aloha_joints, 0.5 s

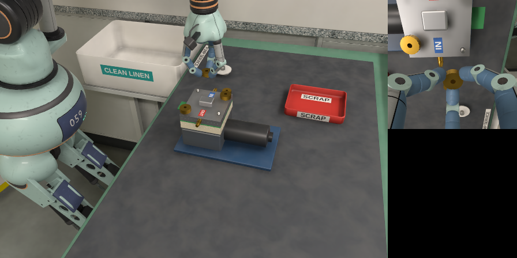R joints -4 16 109 -1 46 -138, 437 30 163, 1 0 -100, -79 61 0, 20, tips 0 -17 146, 17 9 146, -15 9 146. Torso joints 258. Base. Camera 595 -674 603, -21 73 -66, 97 23 -6
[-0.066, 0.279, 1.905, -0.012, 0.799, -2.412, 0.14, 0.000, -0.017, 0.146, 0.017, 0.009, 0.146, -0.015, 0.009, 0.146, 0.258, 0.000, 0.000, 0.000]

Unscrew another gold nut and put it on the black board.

[-0.200, 0.486, 1.684, -0.039, 0.816, -1.212, 0.03, 0.000, -0.004, 0.139, -0.003, -0.002, 0.135, 0.003, 0.000, 0.135, 0.258, 0.000, 0.000, 0.000]
